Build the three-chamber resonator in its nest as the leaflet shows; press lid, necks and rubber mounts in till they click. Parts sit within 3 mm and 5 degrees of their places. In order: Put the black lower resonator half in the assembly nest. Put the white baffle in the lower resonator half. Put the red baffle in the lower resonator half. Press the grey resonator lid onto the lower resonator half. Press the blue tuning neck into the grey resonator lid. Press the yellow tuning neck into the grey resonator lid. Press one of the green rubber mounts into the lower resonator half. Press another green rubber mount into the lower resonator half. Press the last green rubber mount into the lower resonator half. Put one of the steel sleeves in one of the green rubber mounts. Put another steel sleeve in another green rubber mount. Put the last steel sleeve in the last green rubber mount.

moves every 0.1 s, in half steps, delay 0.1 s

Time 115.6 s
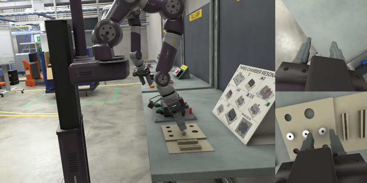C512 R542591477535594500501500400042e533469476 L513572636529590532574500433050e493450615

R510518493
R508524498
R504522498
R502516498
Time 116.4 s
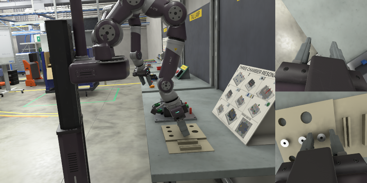C512 R545597476535594500501500400042e535475475 L513572636529590532574500433050e493450615

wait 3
R498500498500500500495
hold
hold
R498480498
R498460502
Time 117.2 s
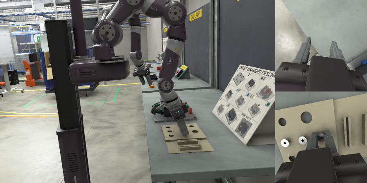C512 R545597476535594500501500400021e535475475 L513572637529590532574500433050e493450615

R493452522500502500500
R486452547500504500500
R480454569500502500500
R474458583500498500500
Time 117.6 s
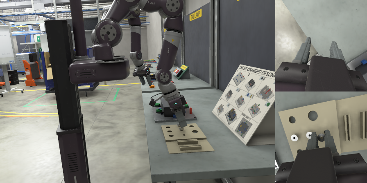C512 R544588481534594499500500400021e532466482 L513572636529590532574500433050e493450615

R473464590500494500500
R473468590502494500500
R473470590502494500500
R473474592502494500500
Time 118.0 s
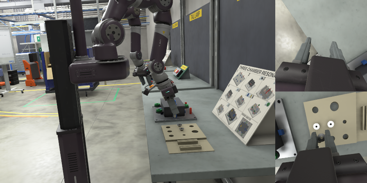C512 R538580500535594500502499400021e523458502 L513572637529590532574500433050e493450615

R473478594502494502500
R473482594
R473488594500498500500
R471494596
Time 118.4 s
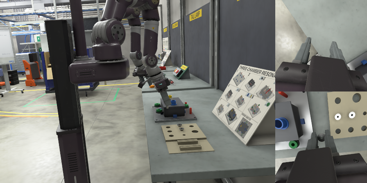C512 R532575521534594501505500400021e511452519 L513572637529590532574500433050e493450615

R471504596502500500500
R473516590502504500500
R479532565502508500500
R488542539502510500500
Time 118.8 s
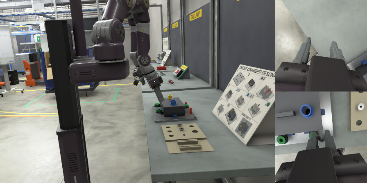C512 R525577543535594500503499400021e501456536 L513572637529590532574500433050e493450615

R495528518
hold
R498500498
hold
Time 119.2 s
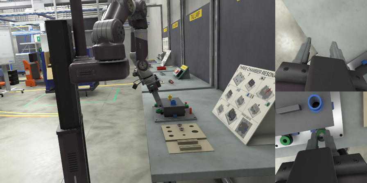C512 R524582546534594500500500400021e500460538 L513572637529590532574500433050e493450615

R498500498500502500490
R500506500
R500512500
R500516500
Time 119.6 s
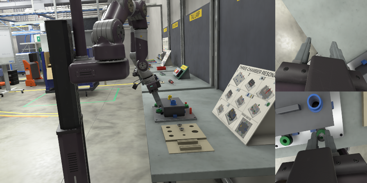C512 R524583547534594499499500400021e500461539 L513572637529590532574500433050e493450615

R500516498500498500500
R498510498
R498504498
hold
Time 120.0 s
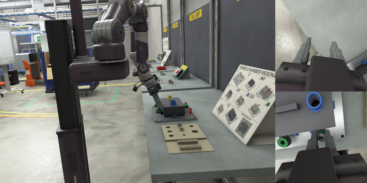C512 R524586547534594499499499400021e501463539 L513572637529590532574500433050e493450615

hold
R500506498
R500514498502500500515
R498512498
